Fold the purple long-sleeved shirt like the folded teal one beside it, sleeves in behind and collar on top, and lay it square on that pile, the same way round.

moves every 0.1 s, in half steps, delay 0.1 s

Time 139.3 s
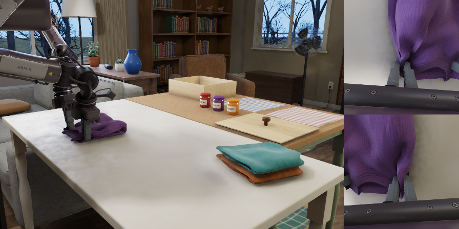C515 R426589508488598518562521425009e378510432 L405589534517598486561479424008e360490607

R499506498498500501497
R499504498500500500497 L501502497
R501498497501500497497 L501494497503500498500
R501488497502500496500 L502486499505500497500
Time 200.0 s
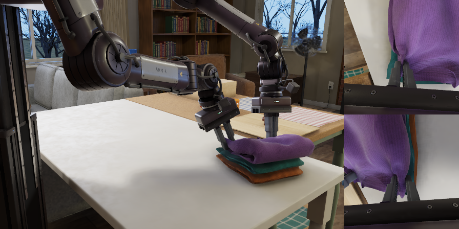C515 R542579463538592509414539466023e468512386 L575579476502597476406493467005e511468503

hold
L494498499
R497498499
hold
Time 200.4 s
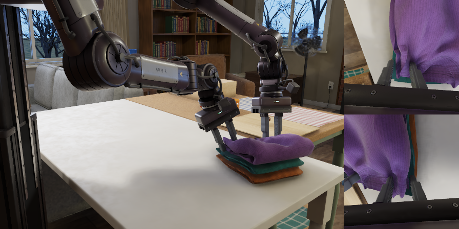C515 R542579463538592509414539466032e468512386 L575579476502597476406494467032e511468503

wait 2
R495498496 L500496500
R489496495 L506494501
R484494494 L509492503
R481490493 L509490503
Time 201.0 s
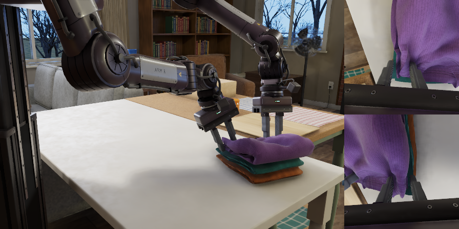C515 R541579463538592509414539466032e467512385 L576579476502597476406494467032e511469501

R479488490 L513488506
R479484490 L516482506
R477478491 L518474505
R477472491 L516466506
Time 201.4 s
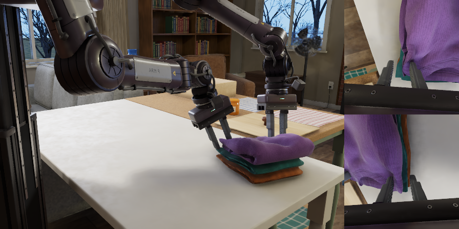C515 R536576461538592509414539466032e465513381 L581576478502597476406493467032e512469494

R478460493 L512458507
R479450497 L507448510
R481440503 L503438512
R486434507 L498430516
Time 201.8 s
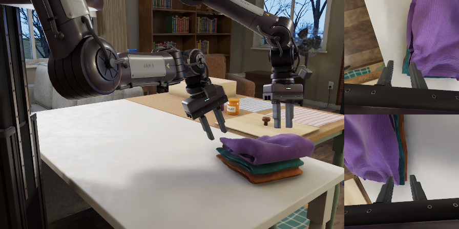C515 R532568460538592509414539466032e465514378 L585568480502597476406494467032e513465495

R486430512 L497426517e503446548
R487428513 L495428518
R487432513 L492434517
R489442512 L490440514
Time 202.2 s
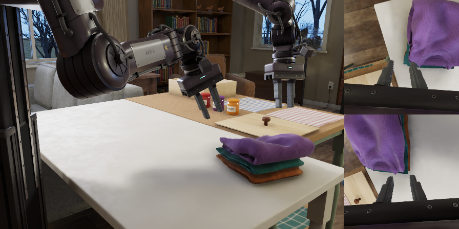C515 R529553463538592509414539466032e469513377 L585553484502597476406494467032e514453507

R492454510 L492452510
R494468506 L493468507
R497482502 L496484501
hold
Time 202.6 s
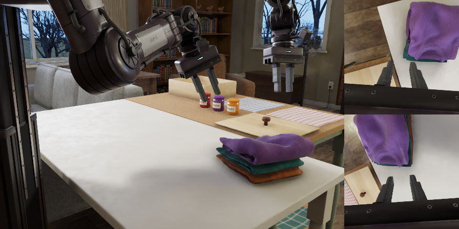C515 R528542466538592509414539466032e473511379 L584542487502597476406494467032e512447514

L496498498
hold
hold
hold
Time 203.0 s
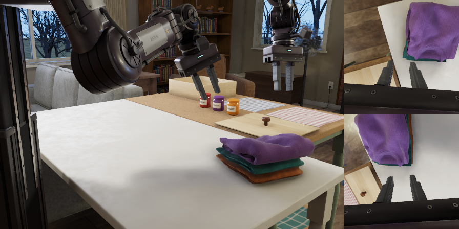C515 R528542466538592509414539466032e473511379 L584542487502597476406494467032e512447513

hold
hold
hold
hold
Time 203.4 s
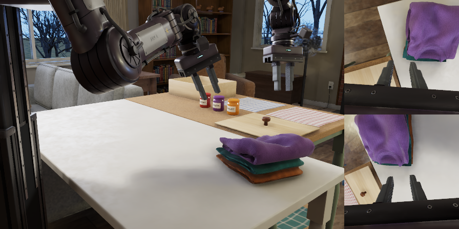C515 R528542466538592509414539466032e473511379 L584542487502597476406494467032e512447513

hold
hold
hold
hold
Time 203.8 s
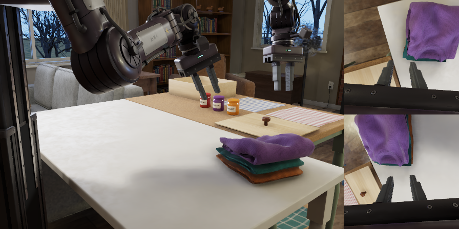C515 R528542466538592509414539466032e473511379 L584542487502597476406494467032e512447513

done
